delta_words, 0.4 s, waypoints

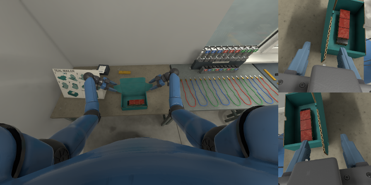R 108 683 499, -74 67 -6, -7 1 100, 64. L -213 683 477, 74 67 5, 7 -1 -100, 58. Base. Camera 858, 0 85 53, 100 0 0

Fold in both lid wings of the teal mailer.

R near 1 tipaway 0 close 64 L near 1 close 58 B500500500
